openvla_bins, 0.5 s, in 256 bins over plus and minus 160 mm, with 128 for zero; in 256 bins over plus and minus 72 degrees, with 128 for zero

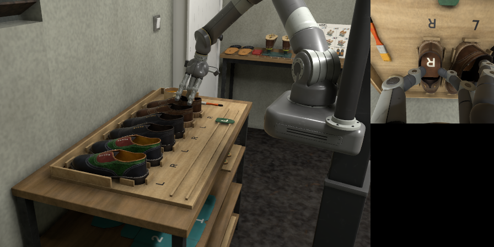R 29 -138 1679, -22 87 44, -34 35 -87, 28, tips 0 -27 176, 30 113 166, 0 24 178, -30 113 166. Base. Camera 641, 2 -92 -39

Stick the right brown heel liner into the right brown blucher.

128 129 128 128 128 128 50 128 126 128 128 136 122 128 132 129 128 135 122 128 128 128
